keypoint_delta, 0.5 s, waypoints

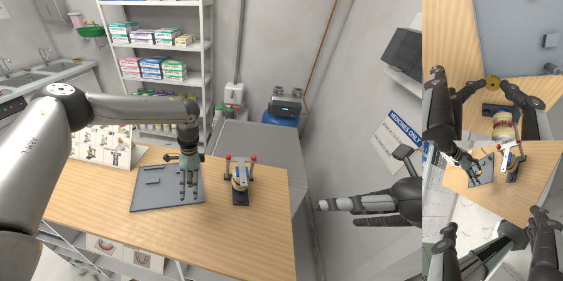R 261 331 197, -57 74 35, 82 52 23, 126, tips 0 -75 145, 23 74 147, 0 74 147, -23 74 147. L -78 575 470, 0 100 -5, 4 5 100, 23, tips 0 22 144, 23 -88 140, 0 -19 146, -23 -78 145. Base. Camera 695, 0 62 78, 100 0 0

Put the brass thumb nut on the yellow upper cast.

R500500499500500502500499503 L567480509490499484522501520t500489496i500499499m500518493r500500500 B500500500
